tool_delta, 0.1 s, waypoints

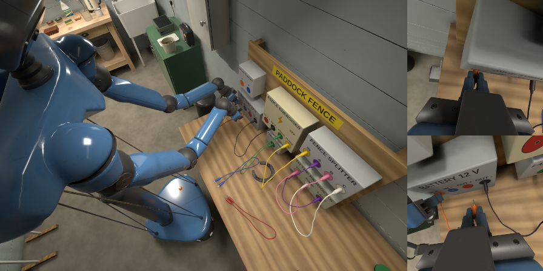R 84 871 696, 40 85 35, 42 17 -89, 11. L 87 937 867, 52 85 7, 41 -17 -90, 11. Base. Camera 1024, -13 83 55, 99 15 0

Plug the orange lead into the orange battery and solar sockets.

R500500500500500499489 L501500501500500500519 B500500500
